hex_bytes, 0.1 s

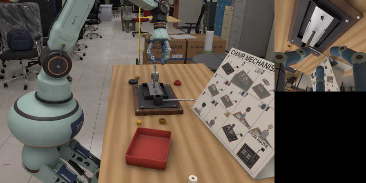R 111 294 1071, 2 91 -42, 100 2 8, 44, tips 0 -30 146, 26 15 147, -26 15 146. Base. Camera 1304, 0 39 92, 100 0 0

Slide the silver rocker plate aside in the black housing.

81C80389B800800800B03800800800800800800800800800800800800
